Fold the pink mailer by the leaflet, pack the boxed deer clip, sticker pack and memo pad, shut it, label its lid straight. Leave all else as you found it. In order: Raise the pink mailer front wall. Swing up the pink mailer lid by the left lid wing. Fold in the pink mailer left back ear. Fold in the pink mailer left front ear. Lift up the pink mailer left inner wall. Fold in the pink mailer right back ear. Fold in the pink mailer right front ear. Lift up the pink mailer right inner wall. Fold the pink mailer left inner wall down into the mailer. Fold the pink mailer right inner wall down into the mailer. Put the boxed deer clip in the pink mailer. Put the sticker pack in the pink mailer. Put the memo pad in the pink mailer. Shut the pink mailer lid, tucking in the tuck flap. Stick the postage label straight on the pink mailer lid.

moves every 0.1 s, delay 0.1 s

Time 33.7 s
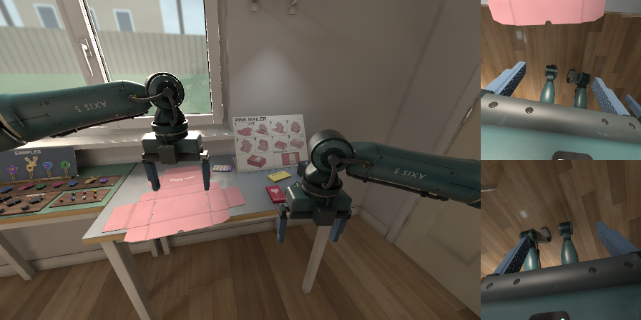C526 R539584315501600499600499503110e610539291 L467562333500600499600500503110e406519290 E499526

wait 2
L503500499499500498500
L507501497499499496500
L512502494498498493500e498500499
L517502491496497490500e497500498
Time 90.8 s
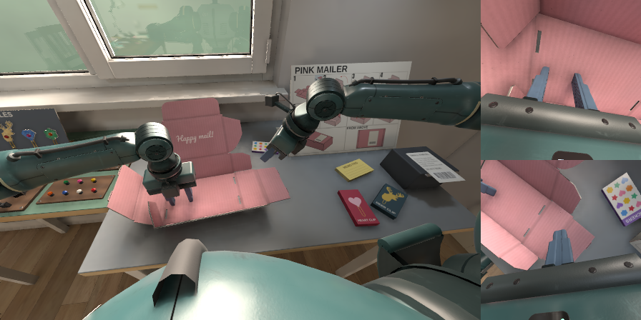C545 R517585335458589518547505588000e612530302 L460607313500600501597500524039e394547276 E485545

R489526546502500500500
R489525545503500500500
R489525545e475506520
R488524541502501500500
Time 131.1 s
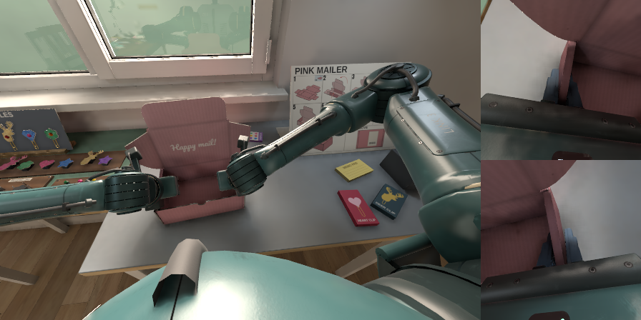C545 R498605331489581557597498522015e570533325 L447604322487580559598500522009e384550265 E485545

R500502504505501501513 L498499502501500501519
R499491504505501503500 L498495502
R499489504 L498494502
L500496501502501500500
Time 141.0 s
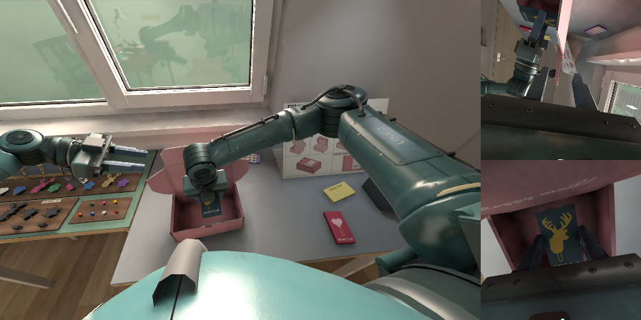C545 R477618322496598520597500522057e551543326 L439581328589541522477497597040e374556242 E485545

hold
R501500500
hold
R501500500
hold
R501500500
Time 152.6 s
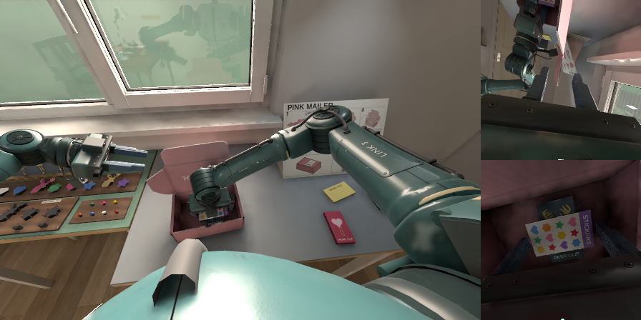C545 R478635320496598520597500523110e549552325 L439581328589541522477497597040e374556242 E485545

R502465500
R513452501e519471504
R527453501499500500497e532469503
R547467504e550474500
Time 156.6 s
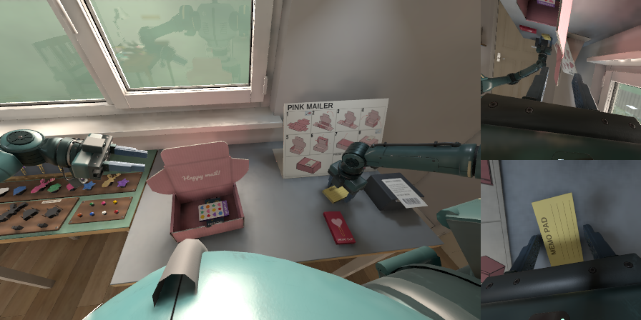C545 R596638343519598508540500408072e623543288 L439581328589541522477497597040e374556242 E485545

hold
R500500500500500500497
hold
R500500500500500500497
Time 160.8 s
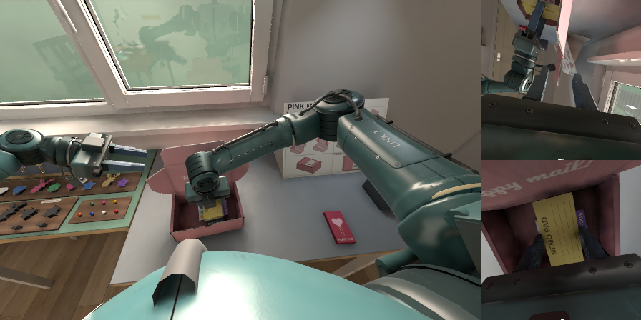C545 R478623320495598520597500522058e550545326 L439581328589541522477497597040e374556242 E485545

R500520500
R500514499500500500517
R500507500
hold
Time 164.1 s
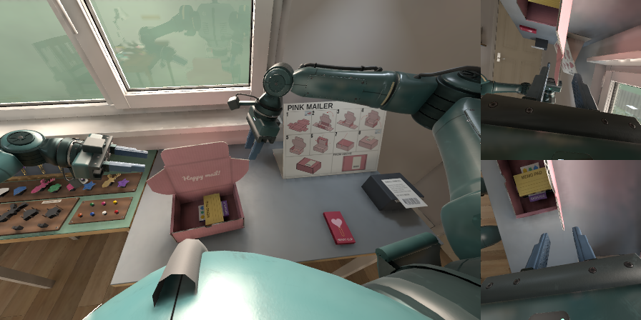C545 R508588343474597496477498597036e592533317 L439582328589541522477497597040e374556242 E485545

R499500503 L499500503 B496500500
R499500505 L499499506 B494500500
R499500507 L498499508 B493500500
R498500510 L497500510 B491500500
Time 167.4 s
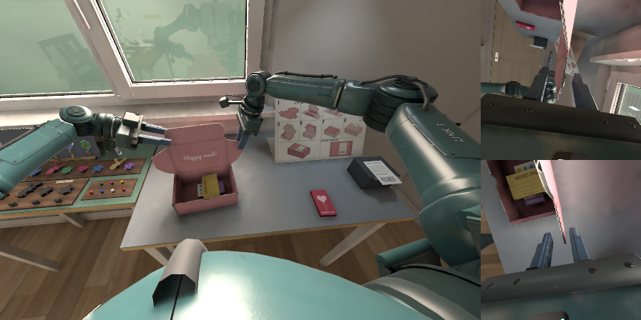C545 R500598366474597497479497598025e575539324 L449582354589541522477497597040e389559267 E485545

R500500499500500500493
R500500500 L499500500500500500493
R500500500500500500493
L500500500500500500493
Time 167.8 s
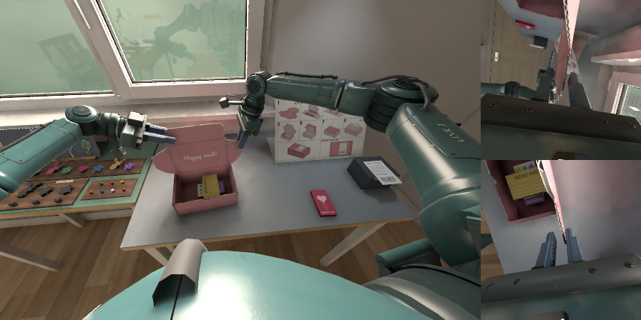C545 R500598366474597497479497598013e575539324 L451582355589541522477497597026e390559268 E485545

R500500500500500500497
L500500500500500500493
R500500500500500500497
L500500500500500500496
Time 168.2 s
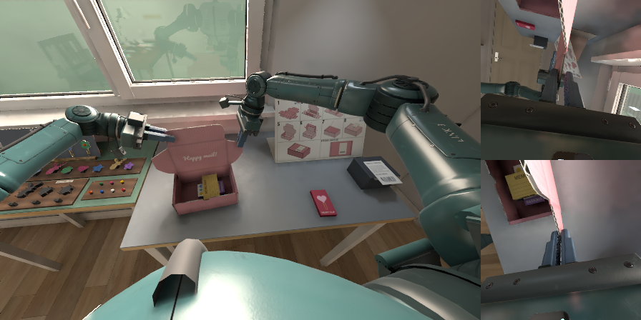C545 R500598366474597498479497598003e575539324 L451582355589541522477497597012e390559268 E485545

hold
L500500500500500500497
hold
R500500499500499500504
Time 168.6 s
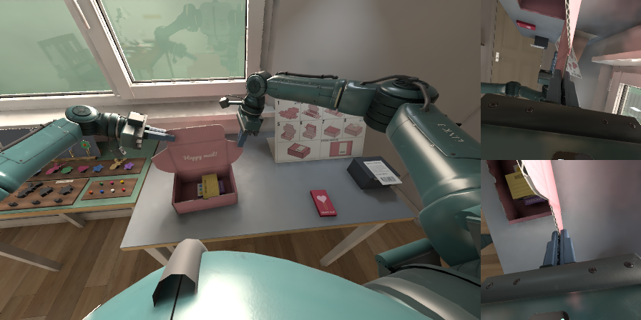C545 R500598366474597498479497598002e575539324 L451582355589541521478497598003e390559269 E485545

L500500501502499500500
L500500500508499502497
L500500497516499504500e488502485
L501502495528499506500
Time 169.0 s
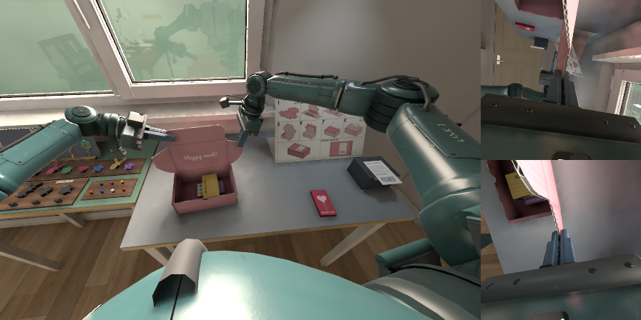C545 R500598366474597498479497598002e576539324 L451582354588541523479490597002e389559268 E485545

L501504493537499508504
L501506492542498509500
R499500499499500500500 L501507492543498510500
L501509494542499510500
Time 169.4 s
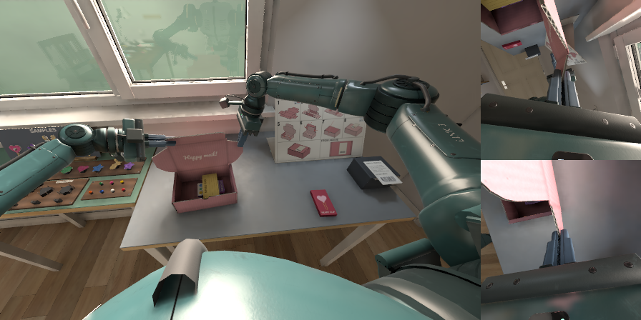C545 R500598366474597498479496598002e576539324 L452583350584532543482440578002e383565257 E485545

L501510495542499510500e504532474
L502511497543499510500
L502511498542499510500
L501512499542499510500
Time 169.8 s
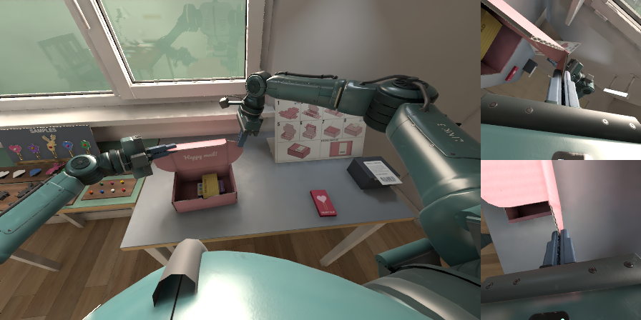C545 R500598366475597498479497598002e575539324 L452587348581512557493405529002e385579246 E485545

L501512500541499510500
L501510501535499508500
L502508502527499507533
L502505501514499504500
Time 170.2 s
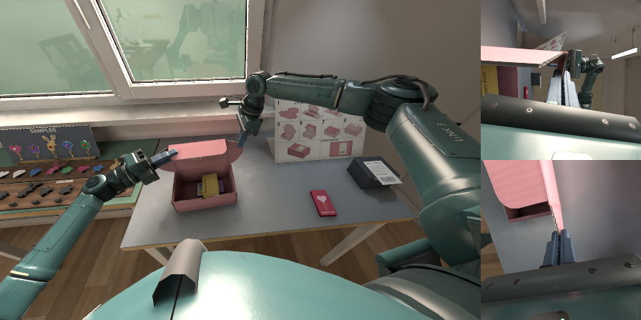C545 R500598366475597498479497598002e575538324 L452591348581489558504403476002e399597241 E485545

L502501500500499501500
L501496500480499496500e477483498
L500491500465500492500e461467501
L499488500458500490500e458455508
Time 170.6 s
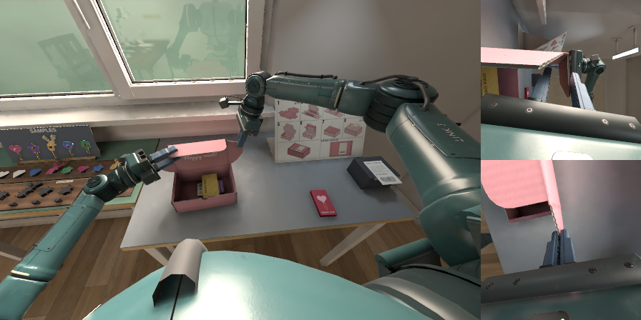C545 R500598366475597498479497598002e575538324 L453590348580495560503401487035e399597241 E485545

L497489501456499490500
L488489501457499490500
L477490499460499490500
L466493495473500493500
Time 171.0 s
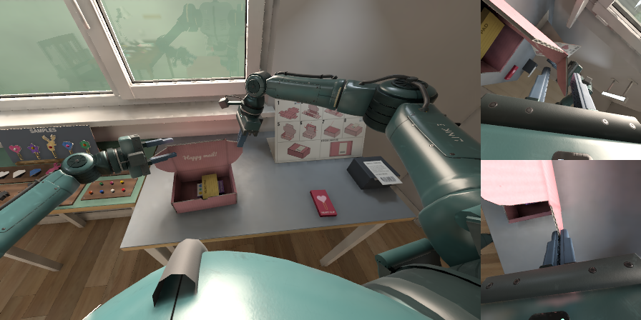C545 R499598365475597497479497598002e575539324 L449586348581520555489413547035e384577245 E485545

L462497492488501499500
L472499490502508511500
L485500490511515523500
L492501491515519529500
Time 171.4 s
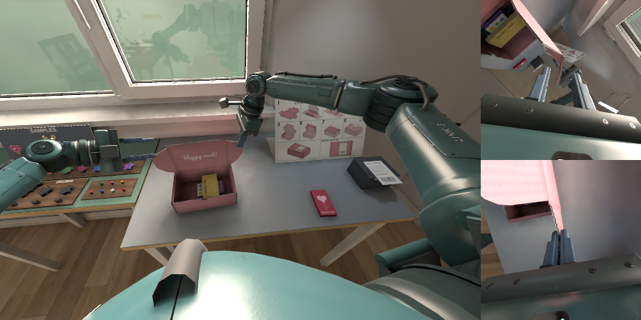C545 R500598365475597497479497598002e575539324 L437584345582533547499419559035e379569245 E485545

L492501491516520530500e496479510
L492501492516521529500
L492501494515522528500
L494502496515524526500
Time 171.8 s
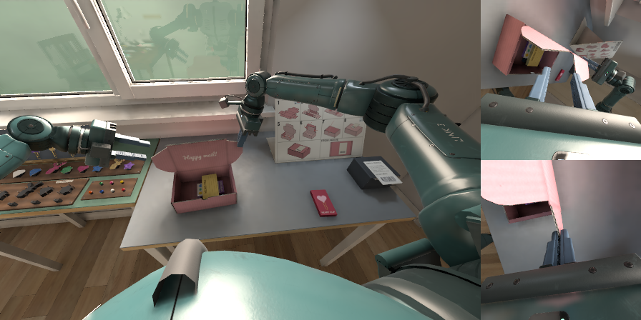C545 R500598365475597497479497598002e575539324 L433585341575558533549419531035e378561249 E485545

L496502498515525525500
L497502500514527523500
L497502502514528522500
L498503504513529521500
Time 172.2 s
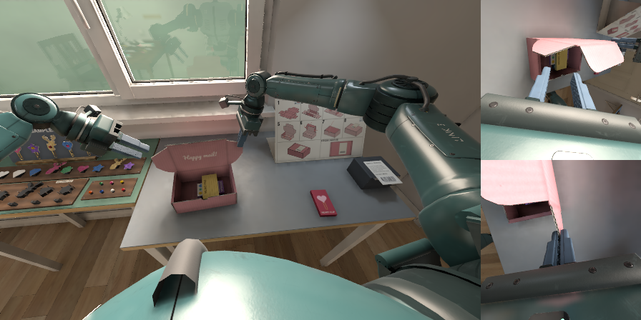C545 R500598365475597497479497598002e575539324 L431586341561576522579439490035e380556255 E485545

L499503505513530521500
L499503506512530521500
L499503507512531520500e510487517
L499502508512531520500
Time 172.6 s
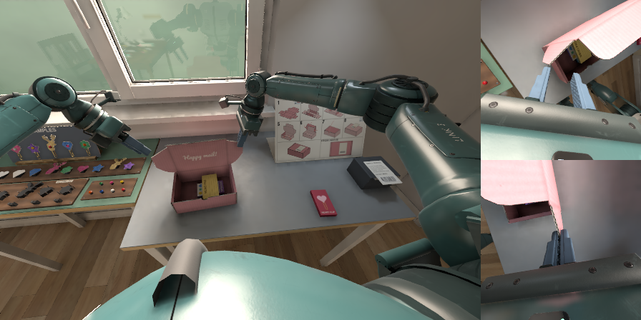C545 R500598365475597497479497598002e575539324 L430587343544589514578470445035e384553263 E485545

L499502508511530519500
L499502507509526517500
L499501506508520513500
L500501503505511507500
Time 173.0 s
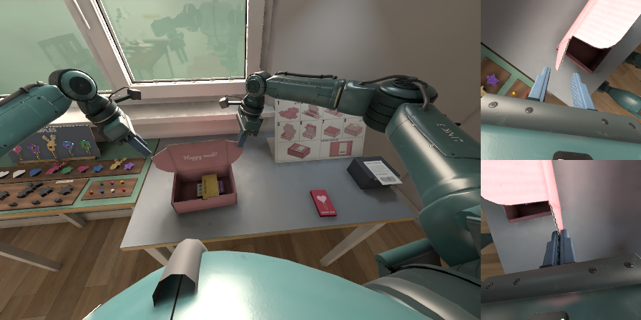C545 R500598365475597497479497598002e575539324 L430588346525596514553499415035e388549269 E485545

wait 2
L500500500500500500500
hold
L500502500
L503512502501500501500
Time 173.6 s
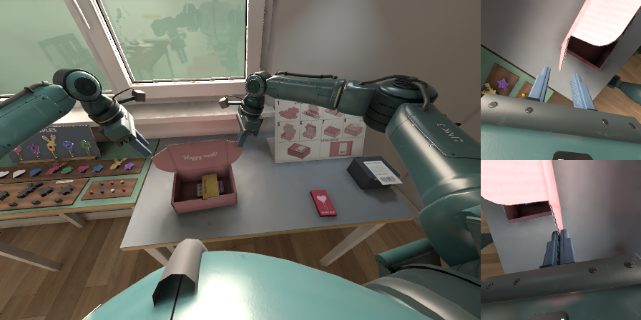C545 R500598365475597497479497598002e575539324 L430588347522596515547503412035e388548270 E485545

L507523503503501501500
L507526503
L504520503501500500493
L502511502
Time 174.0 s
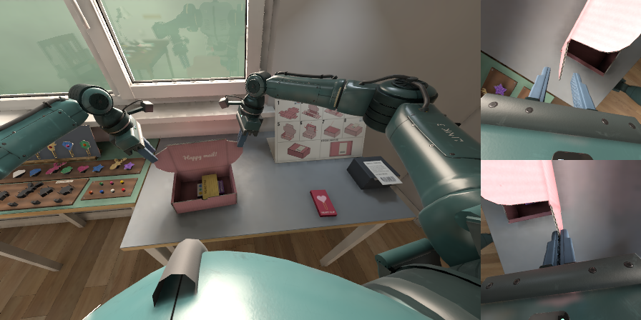C545 R500598365475597497479497598002e575539324 L432597348522596518546506412035e389552270 E485545

L501504501500500500493
L500501500500500500493
L500500500500500500493
L500500500500500500493
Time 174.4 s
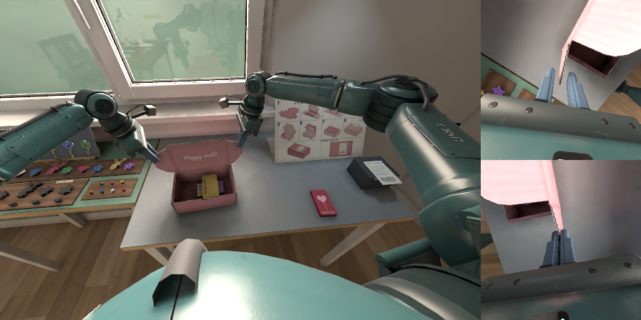C545 R500598365475597497479497598002e575539324 L433599348521596518546506412018e390553270 E485545

L500499500500500500493
L500500500500500500495
L500500500500500500496
L500500500
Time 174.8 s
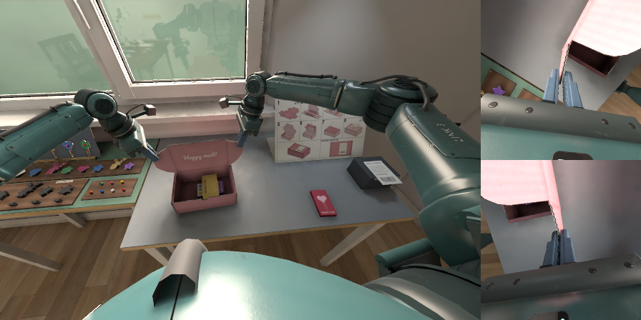C545 R500598365475597497479497598002e575539324 L433599348521596518546506412005e389553270 E485545

R500500499500501501500 L500500500500499500497
R501500496502508502500 L501500498500494500500
R501500491503517502500 L503500496501487499500
R500500486503529503500e518492494 L506501492502477498500e492500491
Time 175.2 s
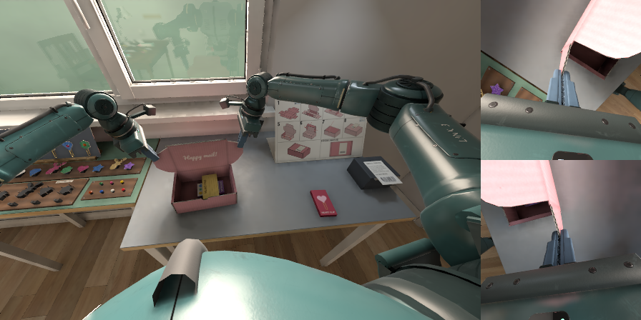C545 R500598364474596501487495599002e577538323 L433599347521596519552506415002e389553270 E485545

R498501484503538504500e516489494 L508501490503469498500
R496502482503542505500 L511501488504465498504
R495503482503543505500 L513503489504464497500
R492503483503544507500e496508502 L514503490505463496500
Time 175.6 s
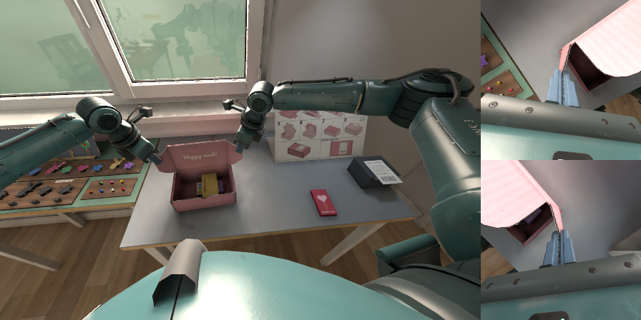C545 R499598357474594520540491591002e583534321 L436598343511594532584508447002e386554266 E485545

R490504483504545508500e491516505 L514504490507463495500
R488505484506544510500e484513506 L515505491509463495500e502506501
R488506486507543511500e477511507 L515506493510464494500e509514506
R488505489506538511500e474510507 L513505495510468494500
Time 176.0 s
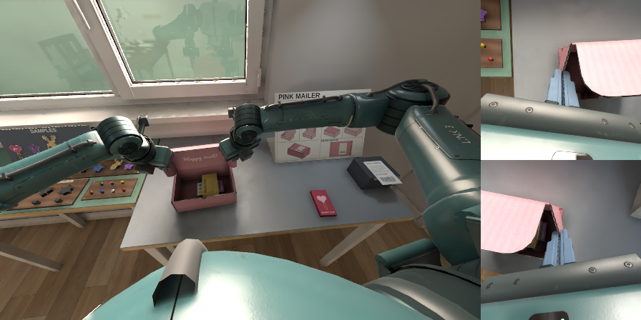C545 R495601350483589542587494549002e580539323 L443601339496589545600505498002e387557266 E485545

R490506491506533511500e476513505 L511506496510473494500e507515504
R496508491511520509500 L506509493513483497500e505515496
R501511489516508506500 L503512490517493501500e498517486
R504515488518501504500 L500515487518500504500e494518482
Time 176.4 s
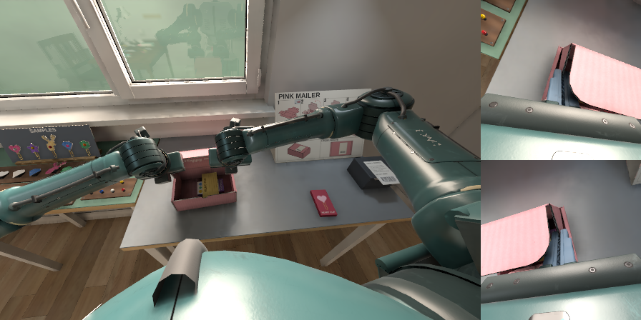C545 R491604345490580559599503513002e570544325 L447604337485581557595497530002e391564267 E485545

R505513491517498502500 L498514490516503506500e493513484
R506510494513493499500 L497510492511506507500
R506506497508490495520 L495507495505509508500
R505503499504493496500 L495504497501507506500
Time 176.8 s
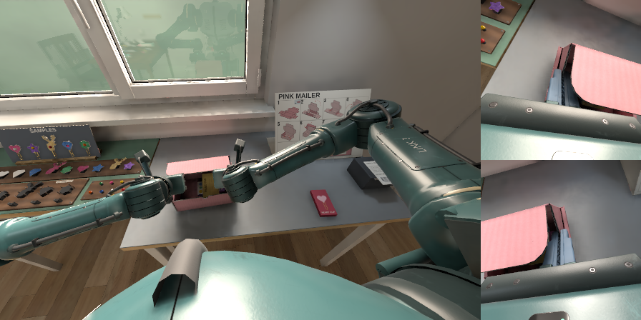C545 R493608342484565574598501520003e570549324 L447608333484565574598499522002e388569261 E485545

hold
L500501500500501500500
R501500499
R502494492
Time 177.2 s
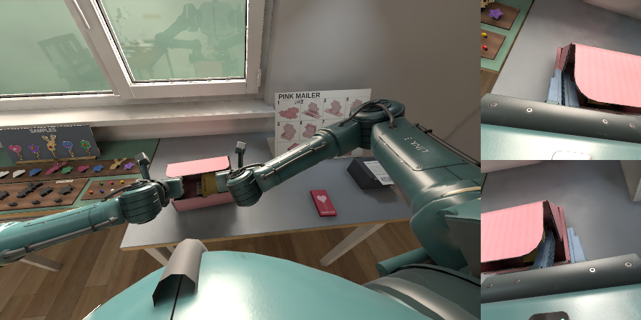C545 R494608342482564575597498524022e571549324 L446609332485565575598503517002e386569259 E485545

R504487484
R504483480
R506483482
R517488491498500499500e515490497
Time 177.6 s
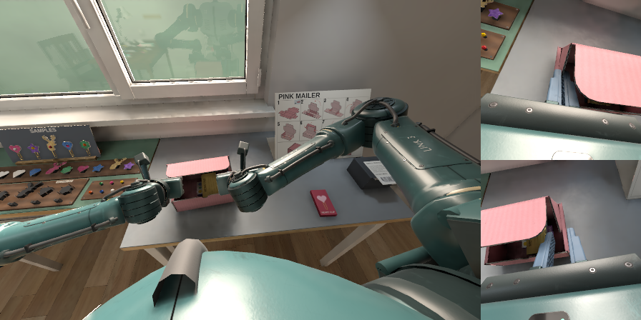C545 R496603335482564575597498525022e572548324 L446609332485565575598503517002e386569259 E485545

R531493501494499497500e534484491
R528490504490490488500e537472490
R514483500486478479500
R503478498485472475500
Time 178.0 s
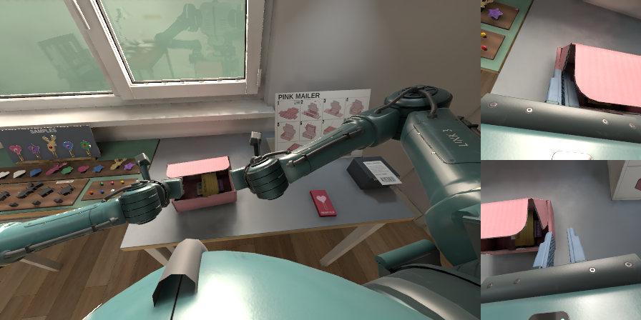C545 R505599335484573566593490535022e582541321 L446609332485565575598503517002e386569258 E485545

R498479497485470475500
R490482497485467477500 L500500500
R480484498486465479500
R472487499487464481500
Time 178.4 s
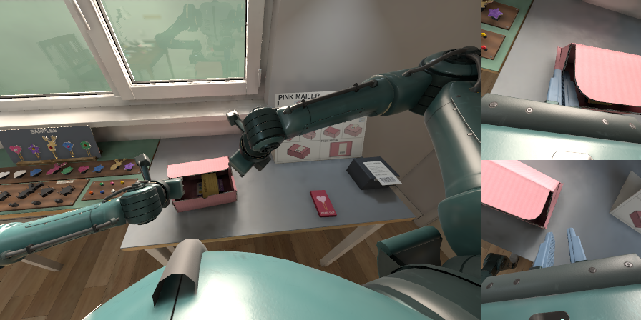C545 R503590334488590542561474575022e584527320 L446609332485565575598503517002e386569259 E485545

R467489499487463483500
R462492501487464485500
R456494504487467487500
R452500507487474491500
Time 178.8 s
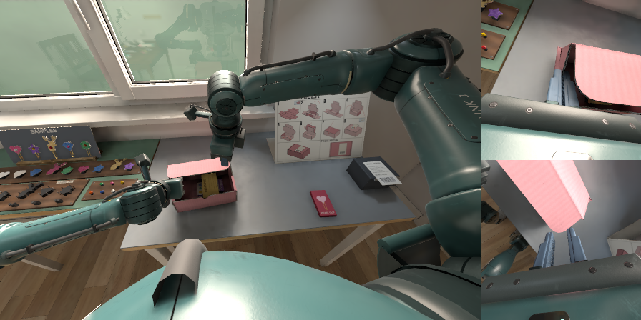C545 R488586334494598519508481598022e569522323 L446609332485565575598503517002e386569259 E485545

R451505510488481495500e443510502
R457506511491487497500
R466505509493491498500
R480503505496495499500
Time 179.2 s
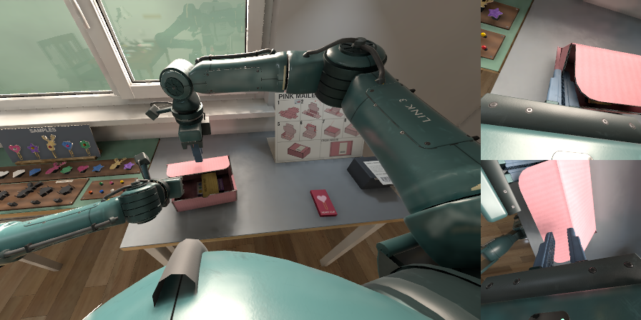C545 R469586338500600502482498598022e546525324 L446609332485565575598503517002e386569259 E485545

hold
hold
hold
hold
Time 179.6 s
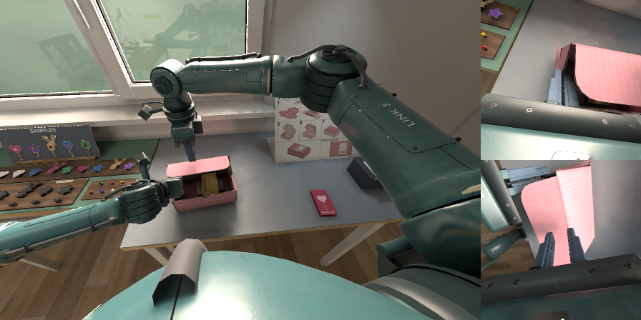C545 R466587338500600499479501598022e539527323 L446609332485565575598503517002e386569259 E485545

R500500501
R500503502501500500532 L500500500501500500490
R499509505
R498514506
R498513506500499501500
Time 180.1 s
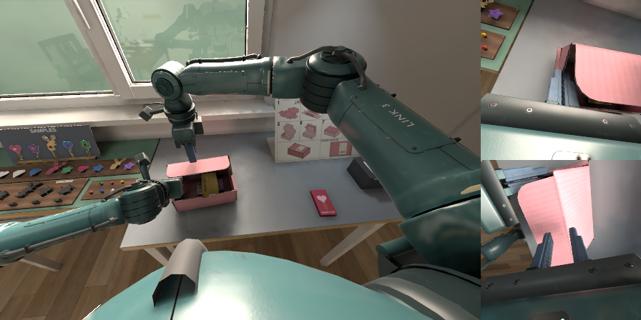C545 R466589339500600500479500598033e539527324 L446609332485565575598503517002e386569259 E485545

R499509505 L499499502500500500520
L497498505499499499500
L498494502499499499500
L501488491499499500500
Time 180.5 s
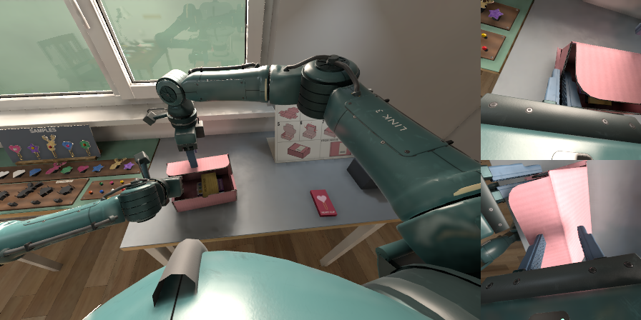C545 R465593341499600500478499598054e538530324 L445608333485565574598503518011e386568259 E485545

L503484483
L504482481
L495485483499500499500
L478491487496500499500e482484481
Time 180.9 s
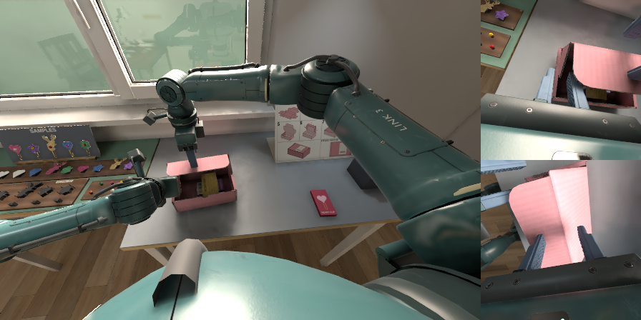C545 R465593341499600500478499598054e538530324 L446602328484566573598503519022e385567259 E485545

L467498493492500496500e477481472
L469506502489499490500e481483474
L474512508488499486500
L477513510487499484500
